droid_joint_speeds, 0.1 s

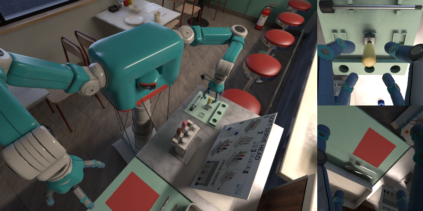R joints -7 136 8 97 -45 83 99, 359 -477 1199, 0 0 -100, 0 100 0, 126, tips 0 -73 123, 72 0 123, 0 72 123, -72 0 123. L joints 58 76 -60 136 -95 86 -139, 317 281 973, 0 0 -100, -85 53 0, 57, tips 0 35 123, 36 0 123, 0 -35 123, -36 0 123. Torso joints 491. Base. Camera 578 -403 1699, -44 43 -79, 66 75 4

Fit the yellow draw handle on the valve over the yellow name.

[0.02, -0.01, -0.01, 0.01, 0.00, 0.00, 0.00, 0.00, 0.000, 0.000, 0.000, 0.000, 0.000, 0.000, 0.000, 0.000, 0.000, 0.000, 0.000, 0.000, -0.12, -0.06, -0.09, -0.03, -0.20, -0.07, 0.00, 0.71, 0.000, -0.029, 0.001, -0.025, 0.000, 0.001, 0.000, 0.032, 0.001, 0.025, 0.000, 0.001, 0.000, 0.000, 0.000, 0.00]
